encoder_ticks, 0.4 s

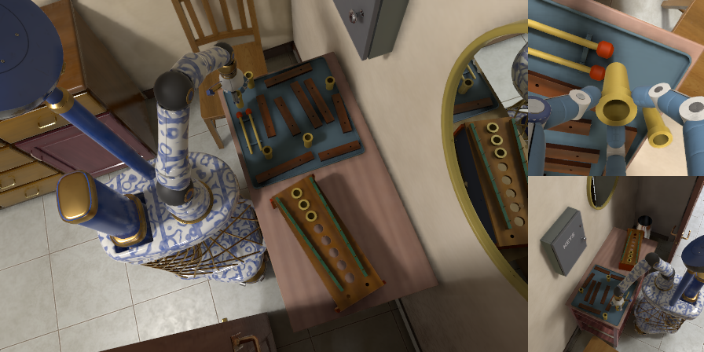R joints -45 27 10 108 -6 44 -23, 327 351 139, 0 2 -100, 17 99 2, 31, tips 0 -23 146, 21 12 146, -21 12 146. Torso joints 548. Base. Camera 341 -434 1400, -1 33 -94, 95 -29 -11
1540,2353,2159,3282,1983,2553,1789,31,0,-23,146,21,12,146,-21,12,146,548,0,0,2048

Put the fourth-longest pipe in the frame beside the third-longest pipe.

1664,2228,2156,3390,2014,2571,1647,16,0,-13,142,9,5,141,-8,5,141,548,0,0,2048
